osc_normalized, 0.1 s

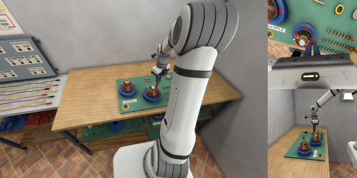R 516 -122 154, -1 0 -100, 40 -92 -1, 6. Base. Camera 1 137 680, 66 -11 -74, -17 -99 0

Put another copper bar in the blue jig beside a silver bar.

[-0.006, 0.007, -0.024, 0.000, 0.000, 0.000, 1.00, 0.000, 0.000, 0.000]
